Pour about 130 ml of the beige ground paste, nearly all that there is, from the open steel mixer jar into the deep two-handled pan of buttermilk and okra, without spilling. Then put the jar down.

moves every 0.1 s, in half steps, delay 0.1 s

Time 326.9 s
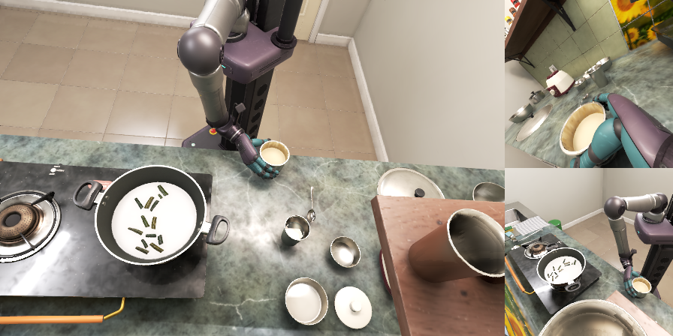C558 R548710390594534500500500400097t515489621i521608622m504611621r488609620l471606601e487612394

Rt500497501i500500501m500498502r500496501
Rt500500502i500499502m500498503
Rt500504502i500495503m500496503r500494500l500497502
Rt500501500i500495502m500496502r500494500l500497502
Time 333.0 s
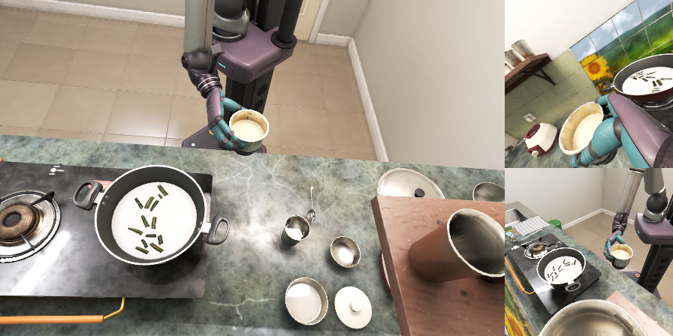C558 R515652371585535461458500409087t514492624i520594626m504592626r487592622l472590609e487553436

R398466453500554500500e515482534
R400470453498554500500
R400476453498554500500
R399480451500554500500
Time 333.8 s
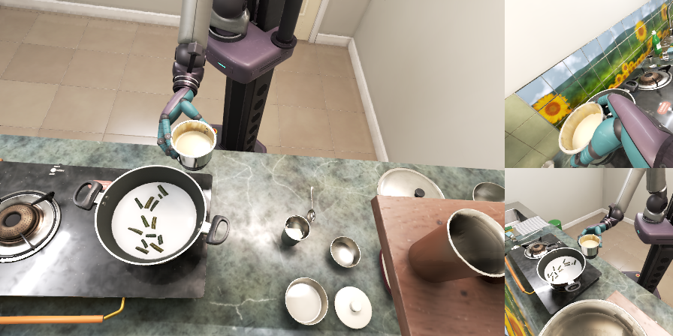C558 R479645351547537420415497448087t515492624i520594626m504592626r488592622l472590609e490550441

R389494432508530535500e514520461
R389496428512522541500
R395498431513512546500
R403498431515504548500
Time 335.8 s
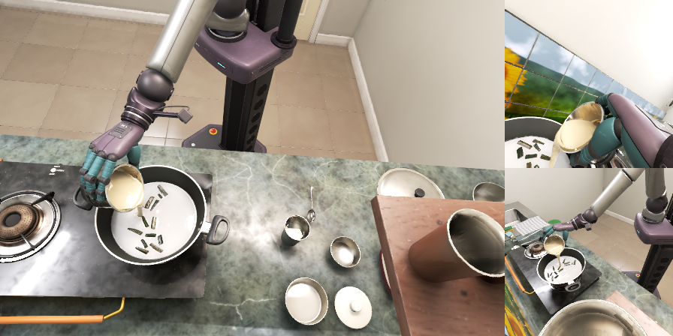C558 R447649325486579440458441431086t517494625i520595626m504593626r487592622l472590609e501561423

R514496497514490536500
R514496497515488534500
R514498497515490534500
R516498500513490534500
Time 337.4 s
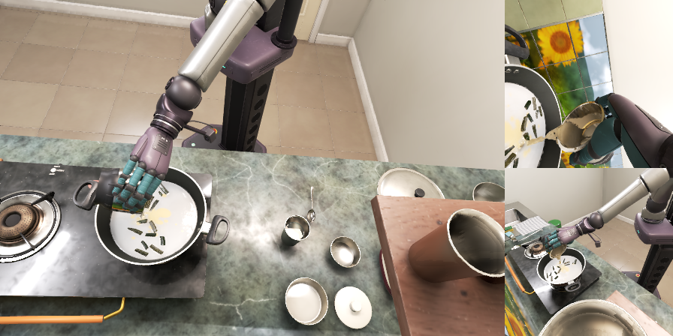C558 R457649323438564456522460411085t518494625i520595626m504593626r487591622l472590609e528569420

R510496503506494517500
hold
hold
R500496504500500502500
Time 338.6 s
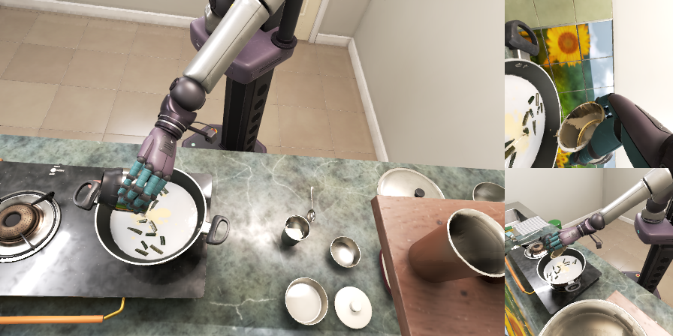C558 R457648323436563456524461411086t518494625i520595626m504593626r487591622l472590609e529569420

R479494506482512460500
R475496505481514456500
R475498505481514454500
R475498507481514452500
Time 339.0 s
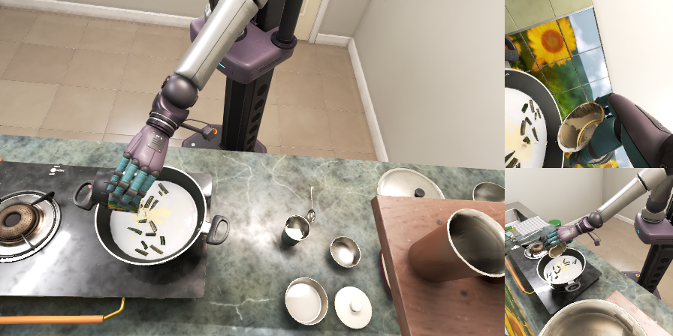C558 R454649324447571454510451413086t518494625i520595626m504593626r487591622l472590609e523567420

R475498509481514452500
R475496509481516452500
R477494510479516452500
R479494510479516452500e453490505
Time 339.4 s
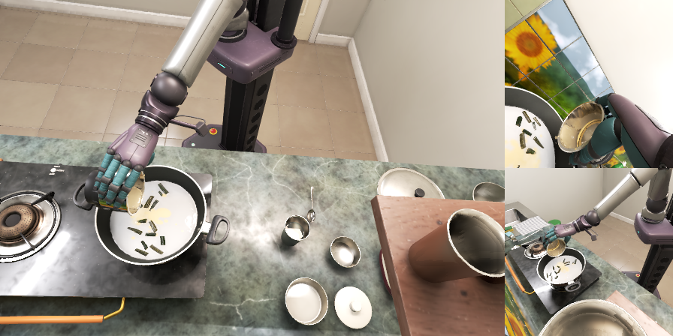C558 R451649324464578449486442420086t517494625i520595626m504593626r487591622l472590609e511563421

R479494512479514454500e453490505
R479494512481514454500e453492507
R481496512481514452500e453492507
R482496514481514452500
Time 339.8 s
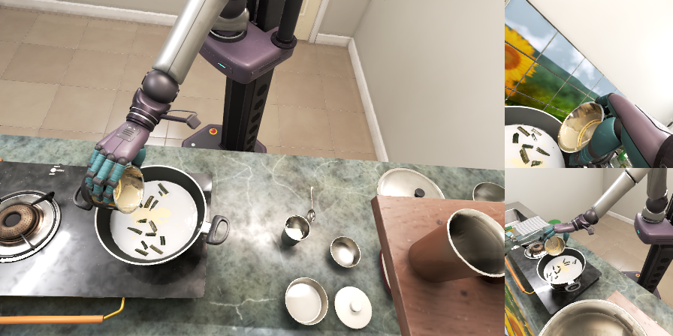C558 R448649325478580443468439427086t517494625i520595626m504593626r487591622l472590609e506562422

R490492517479514452500
R499488524479514452500
R513484534479516452500
R528482543481516452500
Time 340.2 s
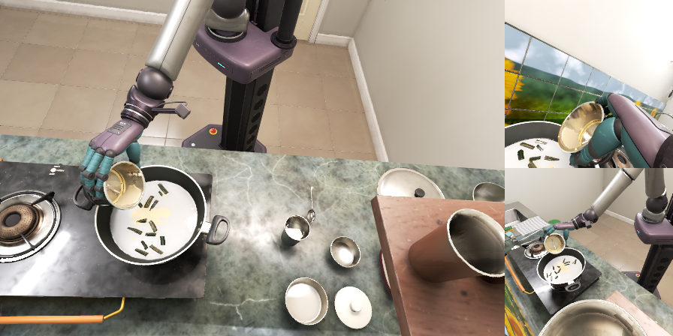C558 R448648328496576435444444438086t517494625i520595626m504593626r487591622l472590609e498559425

R545478553481514454500
R560478561481512454500
R577480571481506452500
R591484576483500452500t500547500i501478501
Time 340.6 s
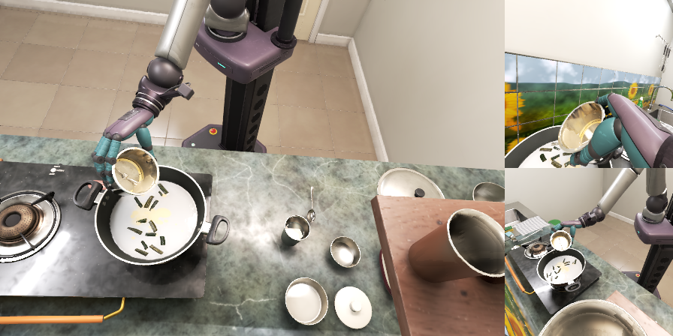C558 R455645334508569428429453447086t516494625i520595626m504593626r487592622l472590609e498555431

R602490579483492450500
R608494580485486452500
R609502576487480452500e494482542
R607506572491474453500e491488529
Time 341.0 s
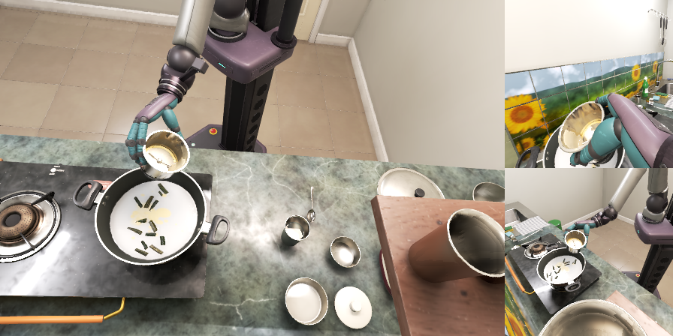C558 R473644347530556423420470447086t516494625i520595626m504593626r487592622l472590609e497549442

R605512567493470453500
R604514563497466455500t501546500i500478501
R606520562498464458500
R606524560502460462500
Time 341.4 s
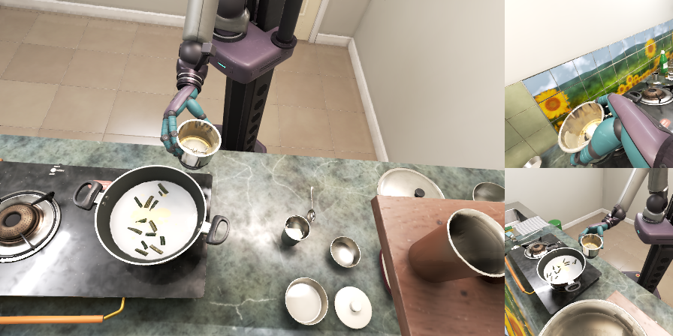C558 R488645355551545427424485437086t516494625i520595626m504593626r487592621l472590609e495548443

R611530558503456468500
R611536558505450476500
R611540556504448484500t502546500r500493500e485532450
R609548556503446490500e489538436
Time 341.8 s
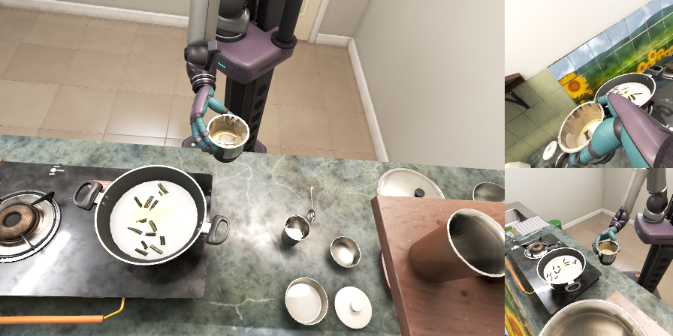C558 R506650364573536442439498421086t516494625i520595626m504593626r487592621l472590609e492550440

R609558554500444496500e490548425
R609566552500444498500e491562415
R607580550500446500500e494574403
R603590549500450500500e499590397
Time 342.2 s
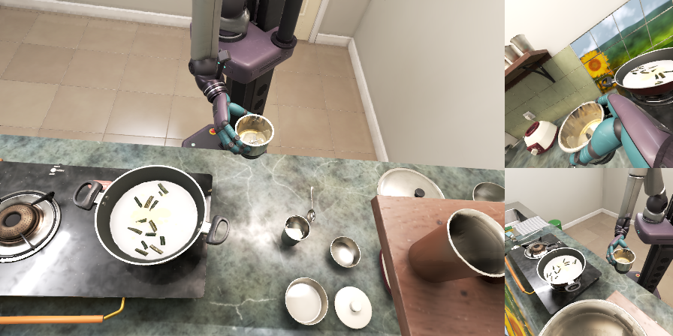C558 R523659373588534466464500407086t517494625i520595626m504593626r487592621l472590609e490556430

R596604546500454500500e504604390
R588614544500458500500e508618390
R574622538500464500500e509630396
R563628535500472500500e512638405
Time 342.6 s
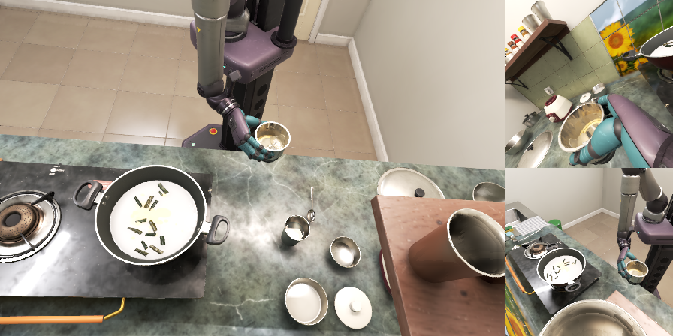C558 R540678381593534491490500400086t517494625i520595626m504593626r487592621l472590609e491576409

R547626529500480500500e511638419
R536620524500488500500e515634431
R522606516
R515594514
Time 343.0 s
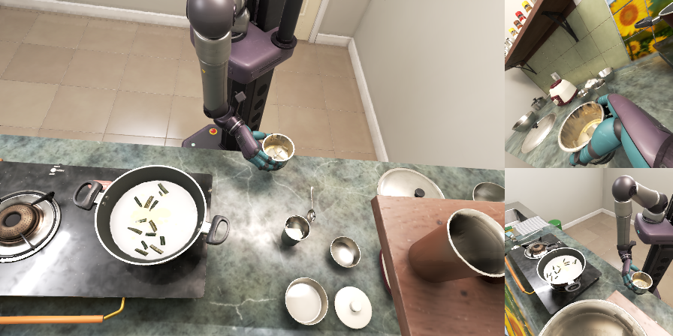C558 R546695384594534499499500400086t517494625i520595626m504593626r487592621l472590609e492592399

R507576509
R503562506
R502544504
R500530504
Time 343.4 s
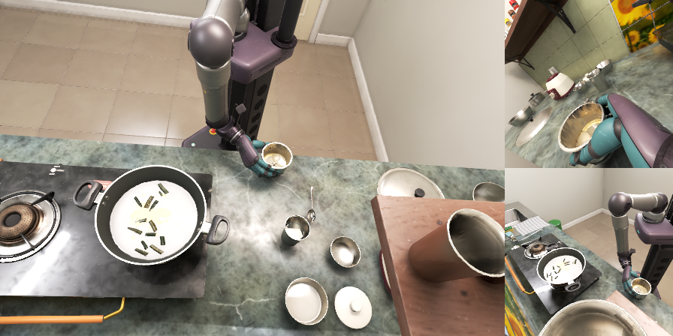C558 R547707386594534500500500400086t517494625i520595626m504593626r487592621l472590609e492607394

hold
R500506502
hold
hold
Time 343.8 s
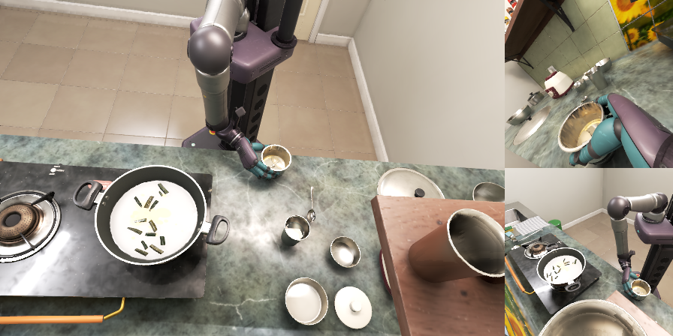C558 R547710386594534499499500400086t518494625i520595626m504593626r487592621l472590609e492611393

hold
Rt500530503i500486502m500487499r500496500
Rt500507502i500497501m500497500r500499500
Rt500499499i500501500m500502500r500502500l500502500
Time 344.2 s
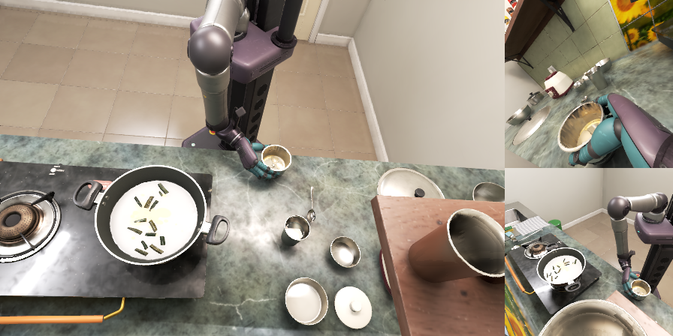C558 R547710386594534499499500400089t519492624i520597626m504593626r487592621l472590609e492611393

Rt499498498i500502500m500503500r500504500l500504499
Rt499495496i500506499m500509500r500509500l500507497
Rt503485491i500517493m500520495r500518496l500516492
Rt496486493i500513494m500516495r500517496
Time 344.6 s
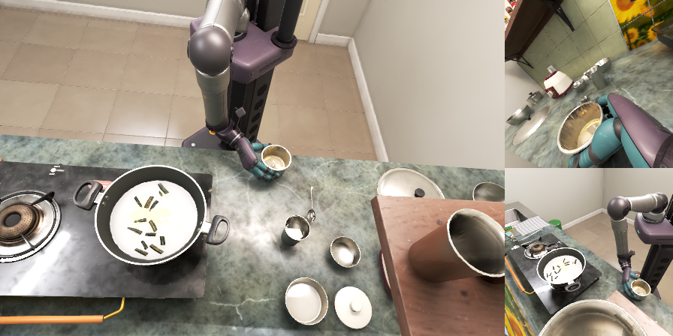C558 R547710385594534499499500400097t518488622i520602625m504600626r487599621l472595607e492611393

Rt499494498i501508496r501512497
R498498504t497497500i501510494m500510494r501512494l499513490
R492498503500498500500t499496498r500509494
R479496504m500506496
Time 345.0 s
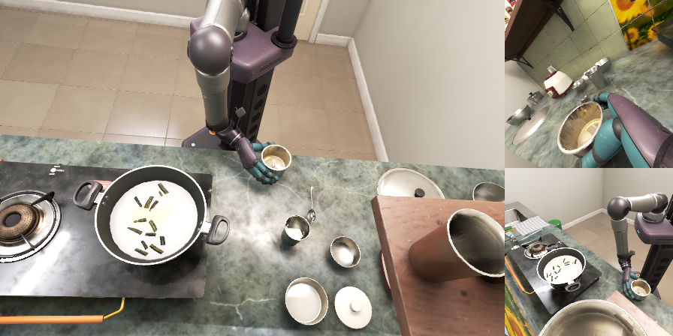C558 R547710386594534500500500400097t516476617i521618617m504619618r488619614l471615594e492611393

R459492504i500502498m500502498l500503497
R441486504r500501500
R423478504e467476511
R415468503e466466515
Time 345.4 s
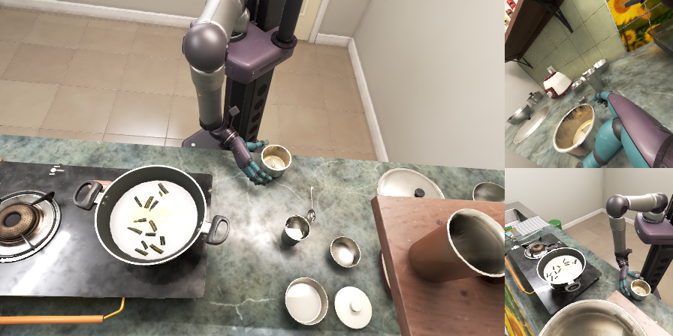C558 R540708386594534500500500400097t515473614i521620615m504621616r487622612l472617593e488609394

R413456503
R419446502
R433438503
R449438503
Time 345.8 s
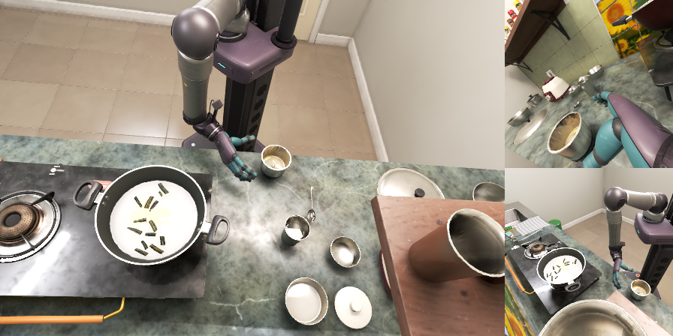C558 R527701386594535500500500400097t515473614i521620615m504621616r487622612l472617593e483601397

R468446503
R480460502
hold
hold
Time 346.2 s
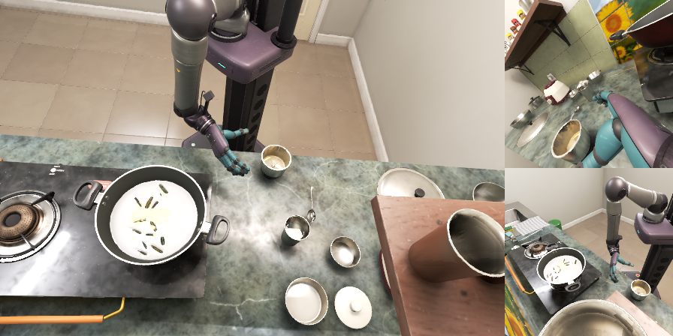C558 R523695386594535500500500400097t515473614i521620615m504621616r487622612l472617593e482595400

hold
hold
hold
hold
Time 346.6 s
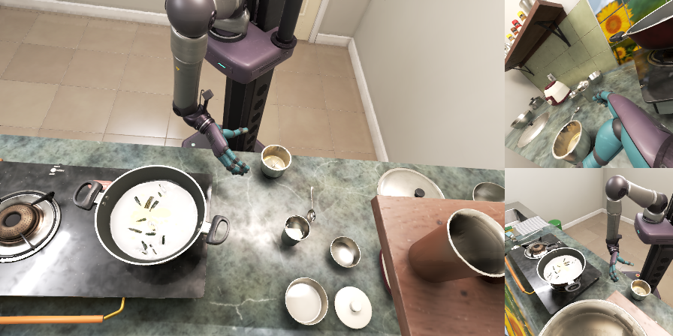C558 R523694386594534500500500400097t515473614i521620615m504621616r487622612l472617593e481593401

hold
hold
hold
hold
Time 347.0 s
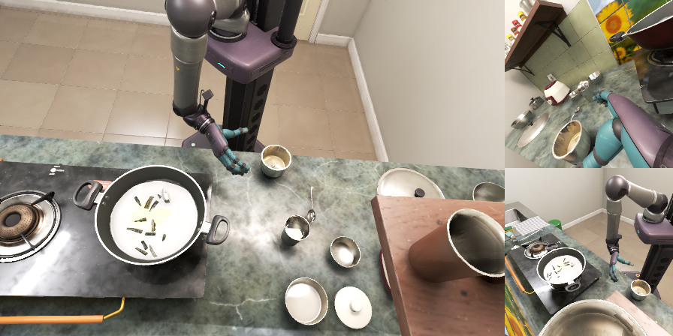C558 R523694386594534500500500400097t515473614i521620615m504621616r487622612l472617593e481593401

hold
hold
hold
hold
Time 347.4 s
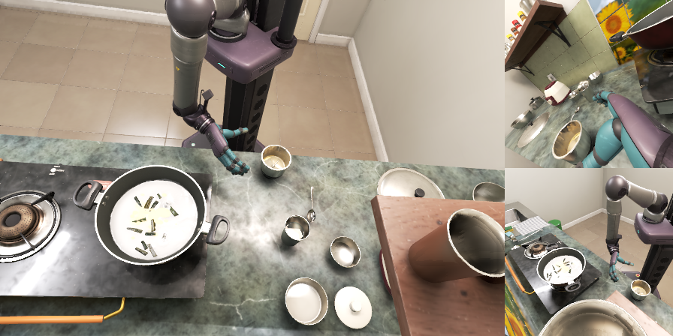C558 R523694386594534500500500400097t515473614i521620615m504621616r487622612l472617593e481593401

hold
hold
hold
hold
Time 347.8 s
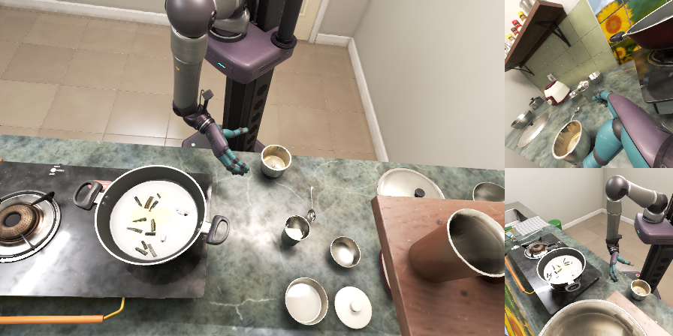C558 R523694386594534500500500400097t515473614i521620615m504621616r487622612l472617593e481593401

hold
hold
hold
hold
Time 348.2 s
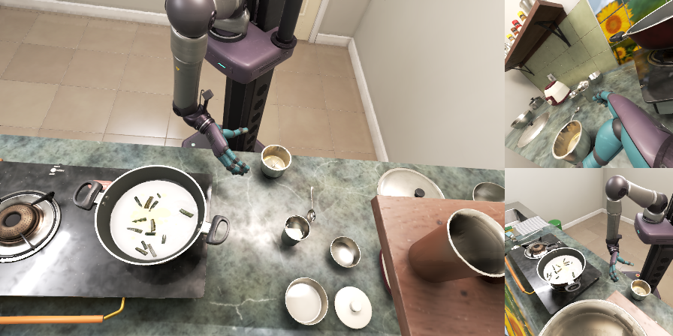C558 R523694386594534500500500400097t515473614i521620615m504621616r487622612l472617593e481593401

done
